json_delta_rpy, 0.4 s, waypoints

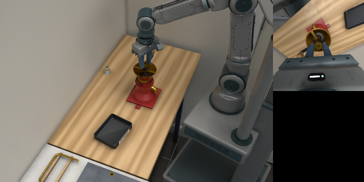R 395 187 209, 0 0 -100, 25 97 0, 29. Camera -198 1104 1194, 39 -56 -73, -82 -57 0

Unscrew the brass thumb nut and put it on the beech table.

{"arm": {"position": {"x": 0.8, "y": -0.4, "z": 0.8}, "rotation": {"roll": 0.0, "pitch": 0.0, "yaw": 16.8}, "grip": 0.00}}
